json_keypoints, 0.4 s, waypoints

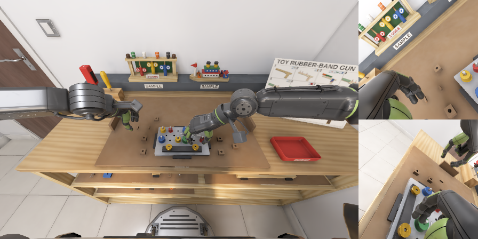R 372 -71 89, 2 0 -100, 14 99 0, 34, tips 15 22 124, 24 71 125, 6 72 125, -10 41 66, -22 39 60. L 430 192 127, 0 1 -100, -100 6 0, 34, tips 16 -22 124, 24 -71 125, 6 -71 125, -10 -40 66, -21 -39 59. Base. Head 0 46. Camera 103 1 492, 69 0 -72, 0 -100 0
{"right": {"points": [369.1, -71.3, 208.8, 368.1, -98.0, 88.7, 375.5, -44.3, 89.0], "thumb": [14.6, 22.1, 124.3], "index": [23.8, 71.1, 125.2], "middle": [6.4, 71.7, 125.3], "ring": [-9.7, 40.6, 65.9], "little": [-21.5, 39.4, 59.6]}, "left": {"points": [430.1, 191.3, 247.4, 403.0, 193.9, 127.5, 456.9, 190.9, 127.4], "thumb": [15.6, -22.3, 124.2], "index": [23.6, -71.4, 125.0], "middle": [6.2, -71.2, 124.8], "ring": [-9.7, -40.4, 65.7], "little": [-21.0, -39.0, 59.3]}, "base": [0.0, 0.0, 0.000], "head": [0.002, 0.802]}

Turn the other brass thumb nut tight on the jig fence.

{"right": {"points": [386.6, -99.0, 253.4, 379.3, -125.1, 133.3, 396.7, -73.6, 133.4], "thumb": [14.5, 22.4, 124.2], "middle": [6.4, 71.3, 125.2], "ring": [-9.7, 40.6, 66.0], "little": [-21.4, 39.5, 59.7]}, "left": {"points": [430.2, 191.6, 247.3, 403.1, 194.1, 127.4, 456.9, 191.1, 127.3], "thumb": [15.4, -22.5, 124.2], "index": [23.6, -71.7, 125.0], "middle": [6.1, -71.5, 124.9], "little": [-21.6, -39.1, 58.9]}}
